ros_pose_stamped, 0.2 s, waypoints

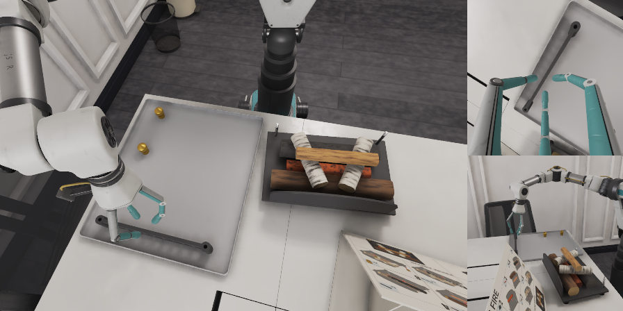R 685 -324 117, 20 -4 -98, -97 16 -20, 38, tips 0 -26 200, 21 12 199, -22 12 200. Base. Camera 792 -65 694, -45 -10 -89, -9 99 -7
pose: {position: {x: 0.6852, y: -0.3239, z: 0.1170}, orientation: {x: -0.643, y: 0.759, z: -0.080, w: 0.064}}
gripper: {position: 0.0376}
thumb: {thumb_x: 0.0000, thumb_y: -0.0257, thumb_z: 0.1996}
index: {index_x: 0.0213, index_y: 0.0123, index_z: 0.1991}
middle: {middle_x: -0.0220, middle_y: 0.0125, middle_z: 0.1995}
base: {forward: 0.0000, left: 0.0000, turn_left: 0.000}

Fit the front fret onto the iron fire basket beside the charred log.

pose: {position: {x: 0.6927, y: -0.3255, z: 0.1002}, orientation: {x: -0.649, y: 0.758, z: -0.047, w: 0.034}}
thumb: {thumb_x: 0.0000, thumb_y: -0.0257, thumb_z: 0.1990}
index: {index_x: 0.0216, index_y: 0.0124, index_z: 0.1992}
middle: {middle_x: -0.0221, middle_y: 0.0125, middle_z: 0.1990}
base: {forward: 0.0000, left: -0.0001, turn_left: 0.000}
